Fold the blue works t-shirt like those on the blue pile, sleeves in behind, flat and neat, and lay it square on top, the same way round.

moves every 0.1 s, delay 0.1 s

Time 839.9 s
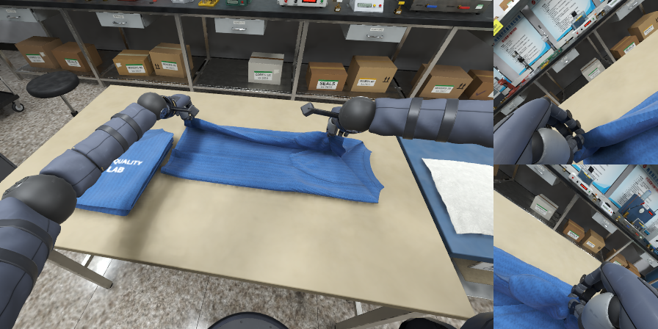C548 R565606381506598517532482593000t518551619i521561626m504553624r487551621l472553609e615540301 L449616418505595530483531406000t518450620i522439627m504446625r488449622l472447610e411576307 E493549

R501499499 L501500500
hold
hold
R500500500
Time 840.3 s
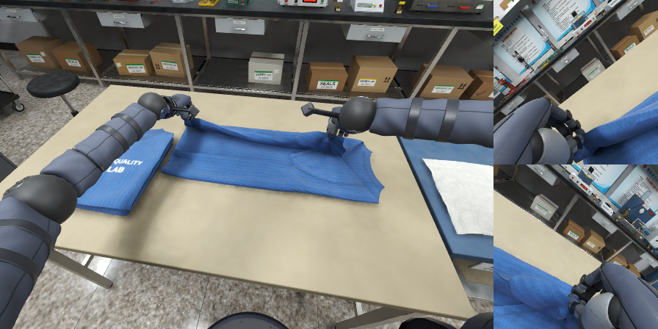C548 R565606381506598517532482593000t518551619i521561626m504553624r487551621l472553609e616540301 L450616418505595530483531406000t518450620i522439627m504446625r488449622l472447610e412576307 E493549

hold
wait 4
R499502498502501499500 L500501499501500500500
R499504496503501499500 L500502498503500500500
R499506495505501498500 L499502497504500499500
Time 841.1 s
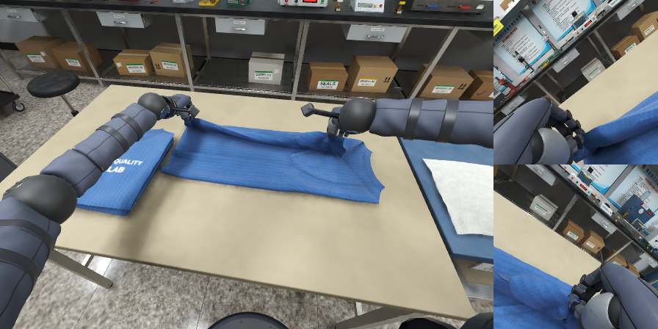C548 R565607381506598518532481593000t518551619i521561626m504553624r487551621l472553609e616540301 L450616418505595531483531406000t518450620i522439627m504446625r488449622l472447610e411577306 E493549

R499507494506502498500 L499503496504500499500
R498509493506502498500 L500503496505500499500
R499509493507502497500 L499504496506500499500
R499511492508502497500 L499504495507500499500
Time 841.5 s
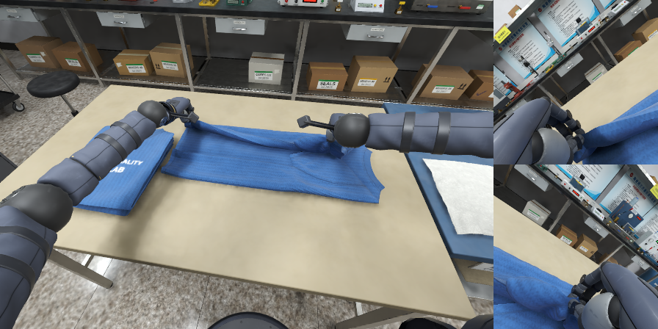C548 R565610379510596525534473590000t518551619i521561626m504553624r487551621l472553609e616543301 L449618416506593537484537409000t518450620i522439627m504446625r488449622l472447610e409580304 E493549

R498510492508502497500 L500505495507500499500
R498510492508502497500 L499505495507500499500
R498511492509502497500t503526484 L499505495507500499500
R498511492509502497500 L500506495507500498500
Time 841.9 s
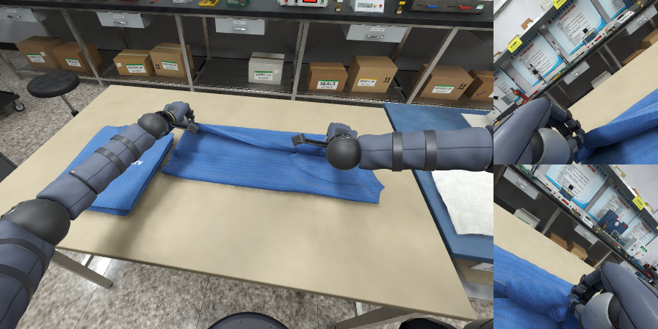C548 R565614376515592536535460585000t518551619i521561626m504553624r487551621l472553609e615547303 L449619415508588546485547413000t518449620i522439627m504446625r488449622l472447610e406586299 E493549

R498510492508503496500l501499500e491508509 L500506496507500498500t503472483
R499510493508503496500r500499500 L499505496506499499500
R498510494508502496500i498472488m501490495 L499505496506499499500
R499510494508502497500 L500505496507500499500t502473482m501510495
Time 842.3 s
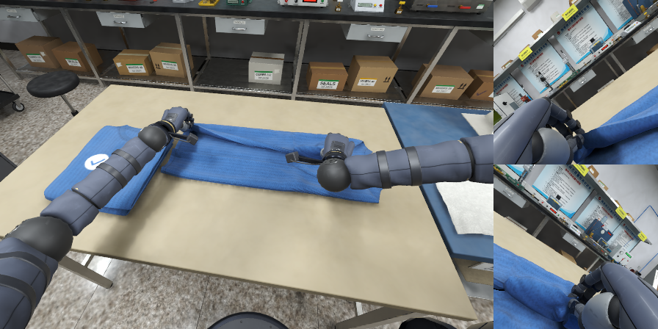C548 R564618373522585547535448578000t518551619i521561626m504554624r487551621l473553610e611551306 L449621413509583555486556418000t518449620i522438627m504445625r488449622l472447610e406593294 E493549

R499509494507502497500 L500505496506500499500r500501500l500501500
R499507494506502497500t502527483m500489495l500499500 L500504496505499499500i497529487
R498506495506502497500e494514503 L499504497505499500500m500511494
R499506496505501498500r500499500e497514500 L499504498504500500500
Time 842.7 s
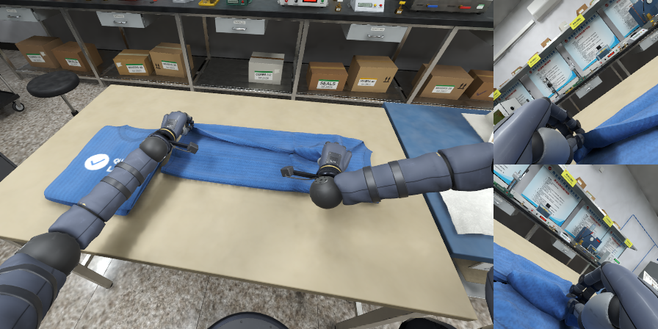C548 R563621371527578556534438571000t519551620i524560627m505553625r487550621l473552609e608556309 L449623412510578562488563423000t518449620i522438627m505445625r488449622l472447610e408600290 E493549

R500505497504501499500e499511499 L500503498503500500500
R500502498502501499500i495472487e498507500 L500502498502499500500
hold
hold
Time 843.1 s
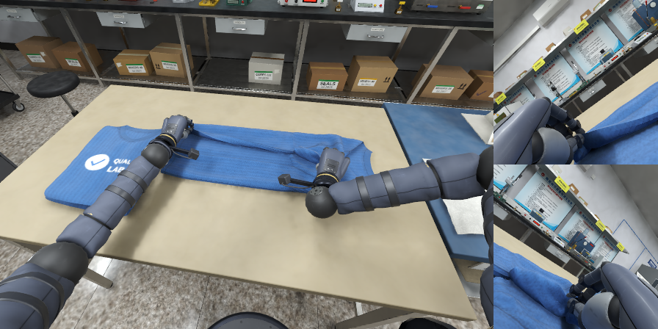C548 R563624369530574560534433566000t519551620i524560627m505552625r487549621l473551609e606562309 L448625411510574566488567426000t518449620i522438627m504446625r488450622l472448610e411604287 E493549

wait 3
R500500500
Ri496472488
Rt500518490i496478491m500494496r500502500l499502500 L500499500t501482489i497523490m501507496r500498500l500498500
R500499499t498499500i497489496m500501499r500507500l500505500 L501499499499501500500t498501500i498512496m500500499r500494500l500495500
R500499499499500501500t497483504i499500498m500509500r501508500l499511500 Lt497517504i499502498m500494500r500489500l500490500
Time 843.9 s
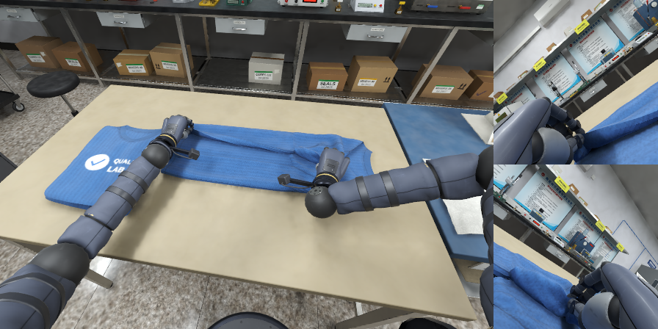C548 R563624369530574559534433566000t518551620i522561627m504552625r487549621l473552609e607562309 L448625411510574566488567427000t518449620i522438627m504446625r488450622l472448610e411604287 E493549

R499499499t498483505i501497499m500507501r500508500l500505500 L500499499499500500500t497518505i501503499m500495501r500492500l501494499
R499499498499500500500t497475505i500503499m500512501r500509500l500510500 L500499499t497524504i501497499m500490501r500491500l501490500
R499499498498500500500t499488502i500503500m500505501r500506500l501505500 L501499499499500500500t499511502i501497500m500496501r500497500l500496500
R500498499t500492500i500507500m500506500r500508500l500508500 L501499498498500500500t500507500i500494500m500494500r500494500l500492500
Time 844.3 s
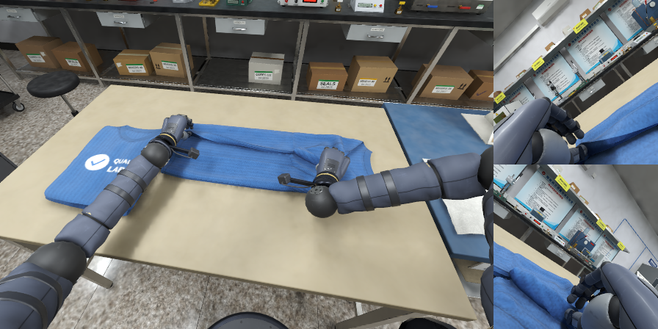C548 R563623369530575558534434567010t515534624i521560626m504560625r488559621l472560610e607562308 L449624411510575565488566426011t515466625i521440626m504439625r488439622l473439609e410603287 E493549

R500499498499500501500t500498499i500504500l500505500
R499500496497500502500 L501500497497500501500
R498500495496500502500 L502500494495500501500l500499500e490491502
R497499494495500502500 L502499492494500501500e488490502
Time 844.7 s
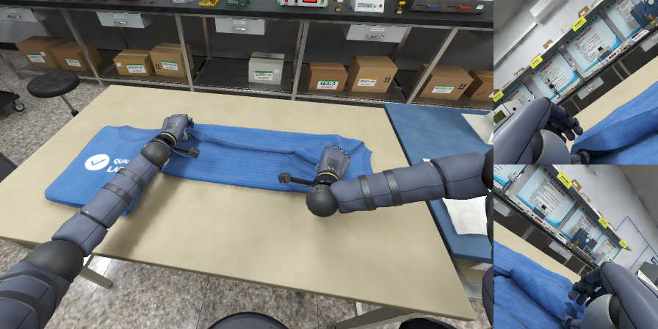C548 R563623368529578556535437569024t515527624i521566626m504566625r488567621l472568610e608561308 L449624410510578562488563423024t515473625i521434626m504434625r488434622l473431609e408602288 E493549

R496500492494500503500 L501501491493500501500e489491502
R496499492494500503500 L501500491493500501500e490491502
R496499491493500503500 L501499490493500501500e490490501
R495499490493500503500 L502498489493500501500
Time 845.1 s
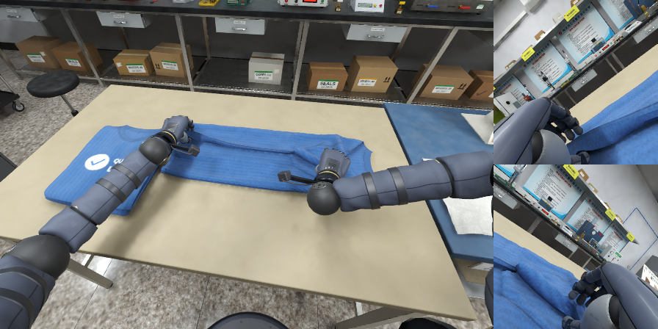C548 R561623364525583549538445574024t515527624i521566626m504566625r487567621l472568610e609559307 L450624406508583555487555418024t515473625i521434626m504434625r488433622l472431609e404598289 E493549

R495498490493499504500 L501498488492501501500
R495497489493499504500 L501497486492501501500
R495496487493499503500 L501495486492501501500
R495494489493499503500 L502494488492501501500
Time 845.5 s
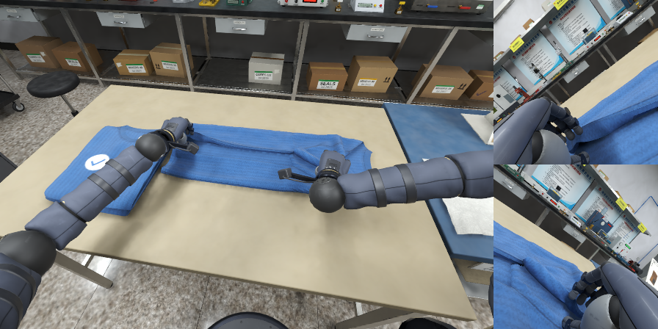C548 R559623359520589540540455580024t515527624i521566626m504566625r487567621l472568610e611558305 L450624400507589545485545412024t515473625i521434626m504434625r488433622l472431609e399594289 E493549

R496493492493499503500 L500492491493501501500
R497492494494498503500 L500492492493500501500
R498490495495498502500 L501490493494500501500
R499489495494498502500e506489495 L501489494494500501500
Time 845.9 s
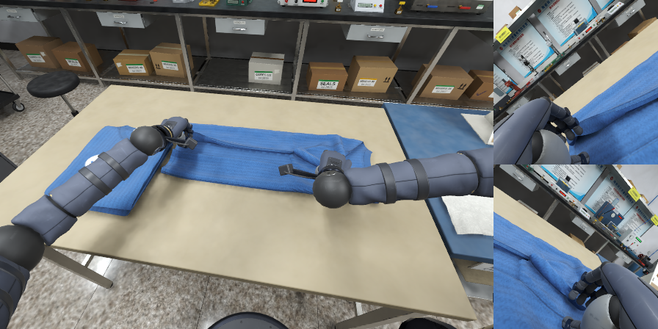C548 R556620355515594532540465585024t515527624i521566626m504566625r487567621l472568610e613555303 L450621395506594535484535408024t515473625i521434626m504434625r488433622l472431609e397590290 E493549

R499488496494497502500e505487495 L500488495494500501500
R499487498495498502500 L500487496494500501500
R499487498495498502500 L500487497495500501500
R500487499496498502500 L501487498495500500500
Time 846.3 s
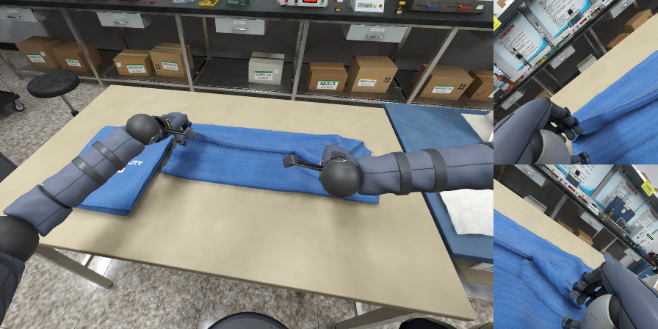C548 R556615353511596524538474589024t515527624i521566626m504566625r487567621l472568610e616551301 L450616392504596526483526405024t515473625i521434626m504434625r488433622l472431609e396586293 E493549

R500488500497498502500 L501488499496500500500
R500492500498499501500 L500493500
L499498500499500500500
L499500500
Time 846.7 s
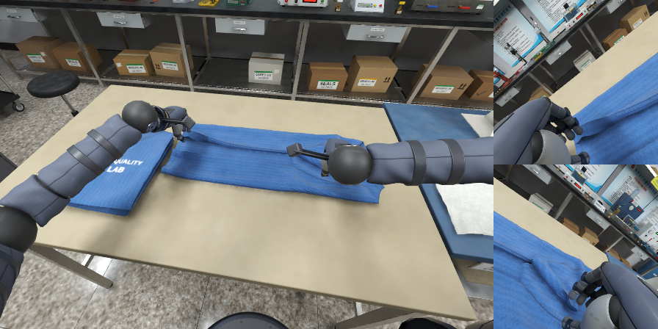C548 R555610353508598520536479591024t515527624i521566626m504566625r487567621l472568610e618548299 L451611392504598521483521404024t515473625i521434626m504434625r488433622l472431609e396583295 E493549

hold
hold
B500500494
B500500485
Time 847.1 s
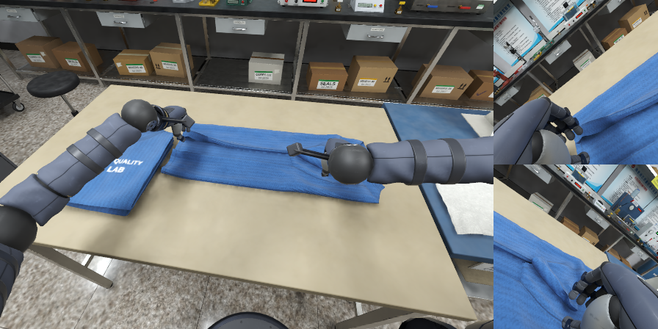C548 R556610353508598519537479591024t515527624i521566626m504566625r487567621l472568610e618548298 L451611392504598520483521404024t515473625i521434626m504434625r488433622l472431609e396582295 E493549

B500500473
L502500500 B500500462
R502500499 B500500452
L502500500 B500500445
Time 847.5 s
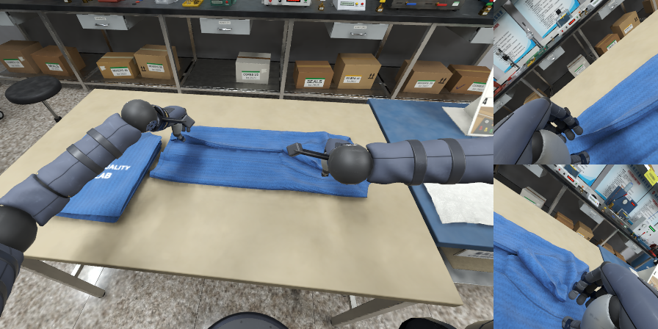C548 R556610353508598519537479591024t515527624i521566626m504566625r487567621l472568610e618548299 L451611392504598520483521404024t515473625i521434626m504434625r488433622l472431609e396582295 E493549

B500500438
L501499500 B500500432
R501500500 L501499500 B500500427
B500500424
